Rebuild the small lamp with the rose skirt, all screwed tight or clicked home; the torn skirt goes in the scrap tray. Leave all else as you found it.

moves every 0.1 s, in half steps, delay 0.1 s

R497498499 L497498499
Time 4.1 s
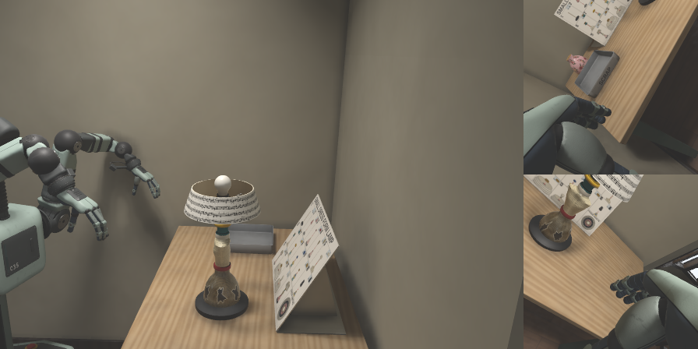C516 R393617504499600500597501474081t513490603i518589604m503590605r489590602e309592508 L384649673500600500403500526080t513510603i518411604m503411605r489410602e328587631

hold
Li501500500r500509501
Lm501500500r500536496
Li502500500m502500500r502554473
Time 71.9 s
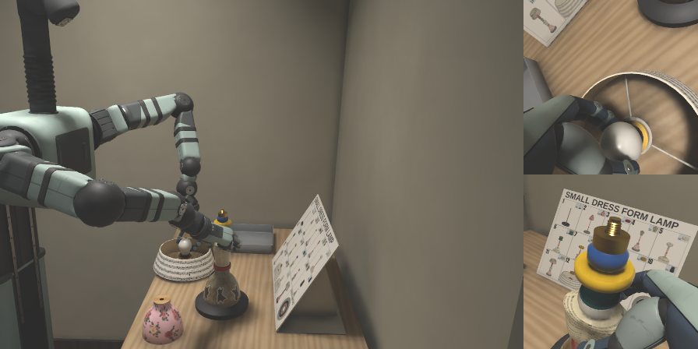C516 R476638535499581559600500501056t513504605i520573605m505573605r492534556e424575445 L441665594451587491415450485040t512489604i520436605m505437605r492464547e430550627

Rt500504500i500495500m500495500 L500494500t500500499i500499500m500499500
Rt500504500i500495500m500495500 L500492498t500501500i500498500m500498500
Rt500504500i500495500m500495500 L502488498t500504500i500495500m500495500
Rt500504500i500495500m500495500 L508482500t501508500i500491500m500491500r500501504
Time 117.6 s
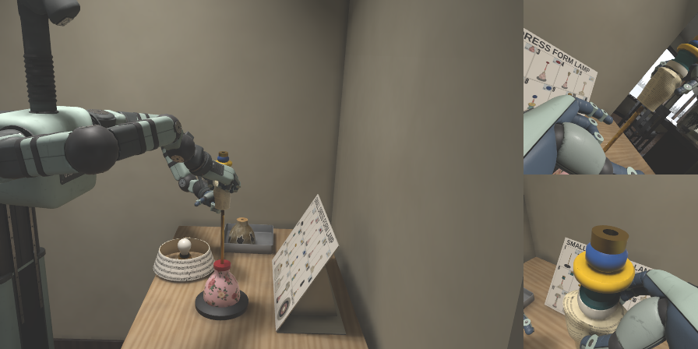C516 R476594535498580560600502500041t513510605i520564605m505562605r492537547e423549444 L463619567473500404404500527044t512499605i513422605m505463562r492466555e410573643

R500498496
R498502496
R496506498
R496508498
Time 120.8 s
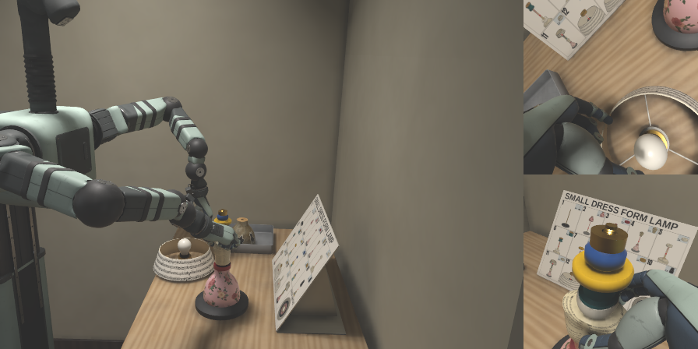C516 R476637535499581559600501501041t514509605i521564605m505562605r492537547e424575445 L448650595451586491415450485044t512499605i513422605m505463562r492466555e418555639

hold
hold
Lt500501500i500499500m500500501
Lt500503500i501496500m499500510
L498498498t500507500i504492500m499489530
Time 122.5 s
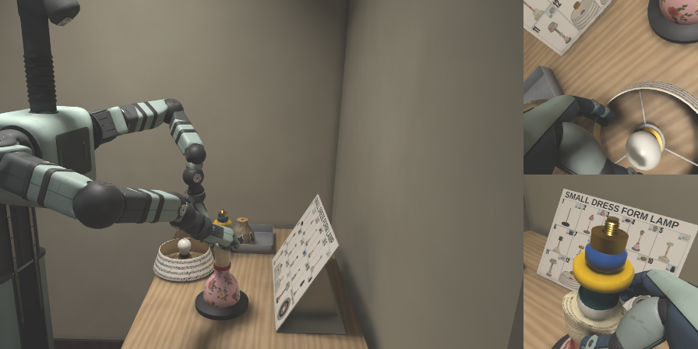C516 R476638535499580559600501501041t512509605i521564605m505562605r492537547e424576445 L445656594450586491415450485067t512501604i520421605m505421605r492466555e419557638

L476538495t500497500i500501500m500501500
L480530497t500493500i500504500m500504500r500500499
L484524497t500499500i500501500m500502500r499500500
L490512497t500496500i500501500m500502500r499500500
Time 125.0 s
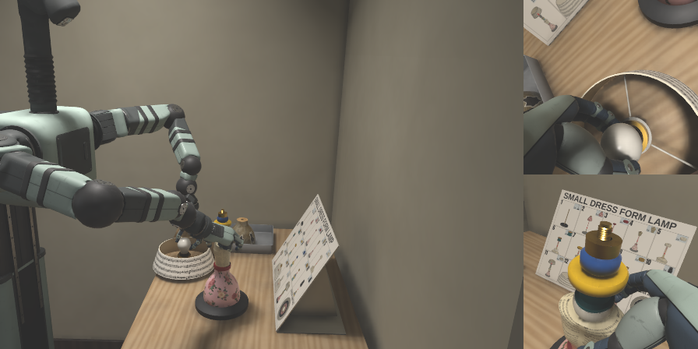C516 R477636533499580559600501501066t513500605i520579606m505578605r492534555e424575444 L440663594451586490415450483038t513489605i520438605m505438605r492466553e420562638

R485442447510502499500 L502410492500468500500t501488498r500500498
R467458442530502498500 L507398486502450500500t501486498i500508498m500507498r500500498
R449482443548502499500 L509398481502436500500t501484497i499509498m500508497r500500498
R441502446556504499500e409572416 L514406473502428500500t501483497m500509497r500500498e515446479
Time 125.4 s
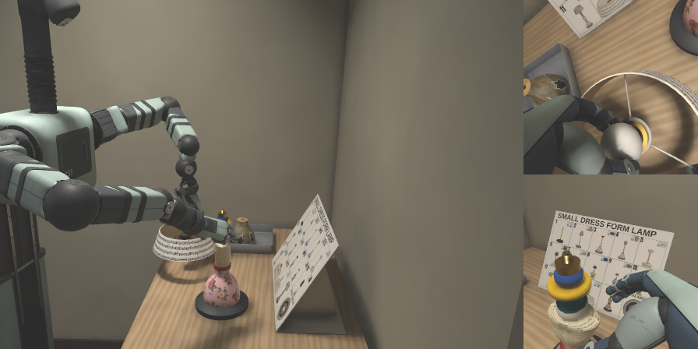C516 R472627523500571571600500499066t513500605i520579605m505578605r492534555e417572431 L442644592456587476424450459038t513489604i520438605m505438605r492466550e416555640

R439510454558504498500 L516416471502424502500r500499498e522422465
R437516456558504496500 L516422473502422502500r500499498e521404451
R436518458558504496500 L516422475502422500500e511406451
R440518462556504497500 L514422473502422500500e501412452
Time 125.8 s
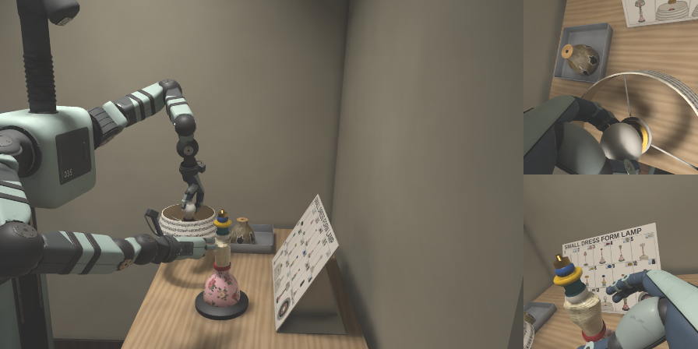C516 R459628514504535593600500496066t513500605i520579605m505578605r492534555e398586417 L446626585475587457458450424038t513489604i520438605m505438605r492465548e419540634

R446516467550504497500 L512424471500424500500t500484498r500499499e497428454
R457512475538502498500 L514424471500424500500
R471508484526502500500 L516422469500422500500e493446457
R486504493 L514424469502424500500e489444453
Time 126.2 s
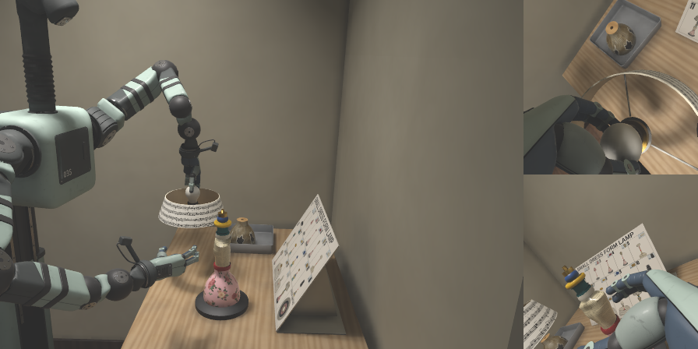C516 R450630508506504600600500494066t513500605i520579605m505578605r492534555e386596414 L450610579503587450505450414038t512489604i520438605m505438605r492464547e418524625

R494502498504500498500 L514422467502424500500
L514422465500422500500
R498498502500500500500 L516424463500422500500
L523430455500424500500e501464444
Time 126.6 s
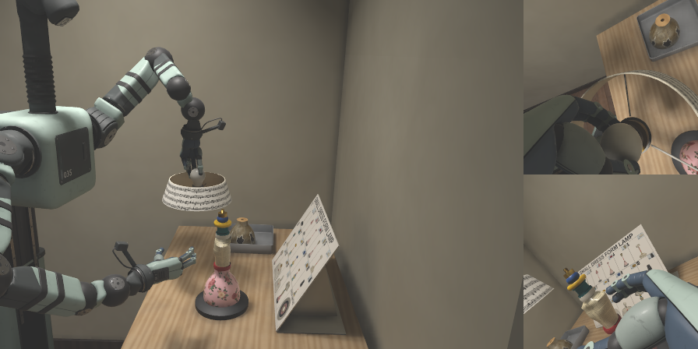C516 R449630507507500600600500493066t513500605i520579605m505578605r492534555e384598415 L454594571529587460551450430038t512489605i520438605m505438605r492464547e415514616

L531440444500424500500e510466430
L540456428502428498500
L547472417502434498500
L551486415500442500500
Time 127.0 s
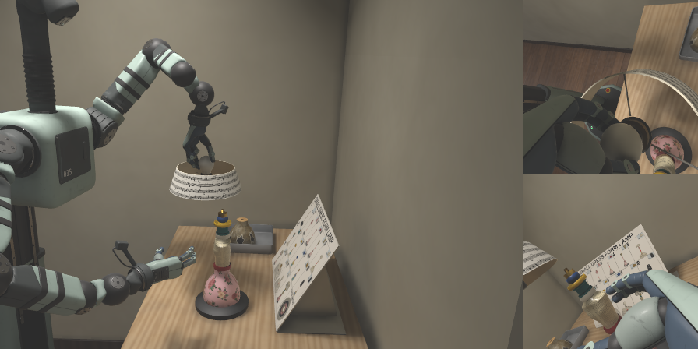C516 R449630508507500600600500493066t513500605i520579605m505578605r492534555e384598415 L462582559546587481580450466038t512489605i520438605m505438605r492464547e418507602

L551494417500448500500
L549500423500454498500
L542506430500458498500
L527516456498472498500
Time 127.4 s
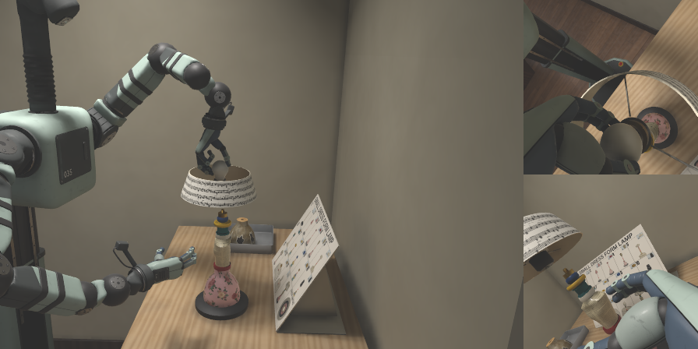C516 R449630507507500600600500493066t513500605i520579605m505578605r492534555e384598415 L473582541550587500587450498038t512489605i520438605m505438605r492464547e427510582

L511524483498488498500
L502516500
hold
hold
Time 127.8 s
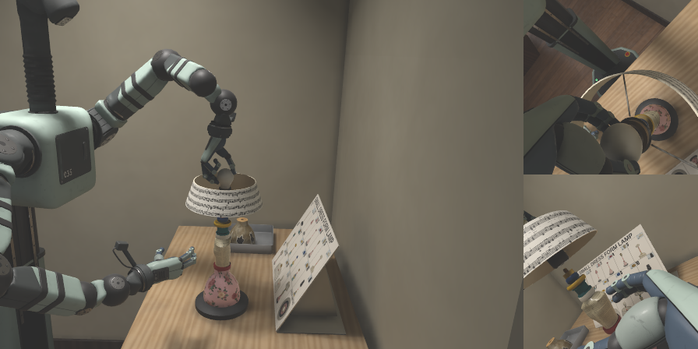C516 R449630507507500600600500493066t513500605i520579605m505578605r492534555e384598415 L476586537550587504586450507038t512489605i520438605m505438605r492464547e431515576

hold
L498500500
hold
R500500504
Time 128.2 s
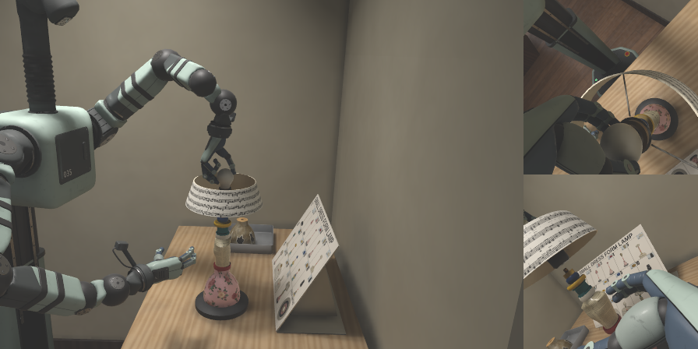C516 R449630507507500600600500493066t513500605i520579605m505578605r492534555e384598415 L476586537550587504586450507038t512489605i520438605m505438605r492464547e431515576

R502500504
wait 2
R498498502
hold
L494498504
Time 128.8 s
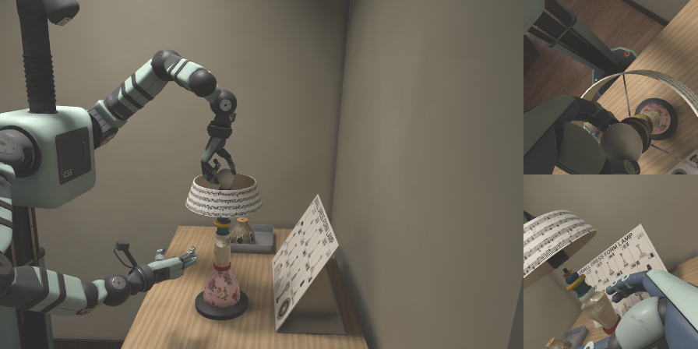C516 R449630508507500600600500493066t513500605i520579605m505578605r492534555e384598415 L476586537550587504586450507038t512489605i520438605m505438605r492464547e431515576

L490500505
L490502505
L492506504
L494510502
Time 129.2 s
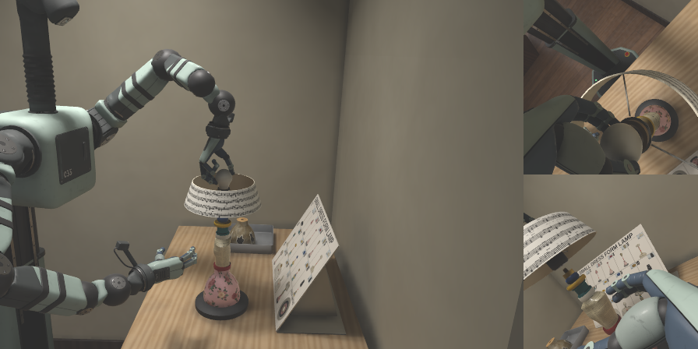C516 R449630508507500600600500493066t513500605i520579605m505578605r492534555e384598415 L475587537550587504586450507038t512489605i520438605m505438605r492464547e431515577

L496510502
L498510502
L498510502t502483497m499508498
L496508502
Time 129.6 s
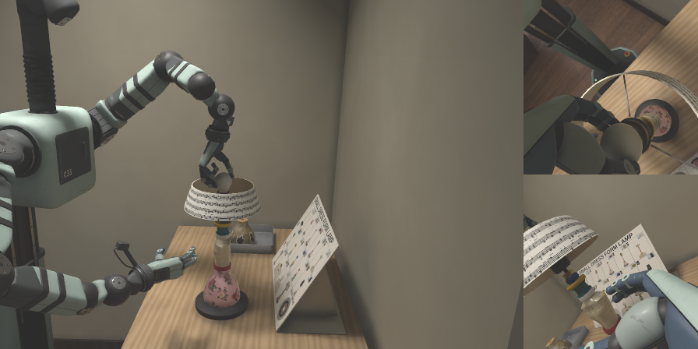C516 R449630508507500600600500493066t513500605i520579605m505578605r492534555e384598415 L475589537550587504586450507038t512489605i520438605m505438605r492464547e432516578

hold
L498498502
hold
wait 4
L500498506500522500500
